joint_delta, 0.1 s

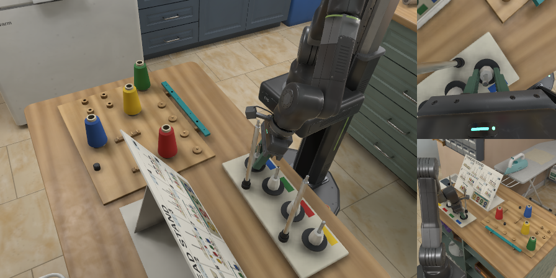R joints -45 35 108 -29 37 103, 444 213 54, 25 -17 -95, -56 -83 0, 30. Torso joints 464. Base. Camera 902 659 764, -38 -58 -72, -86 52 4

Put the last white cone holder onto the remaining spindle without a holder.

R501499498508501492531 B500500500
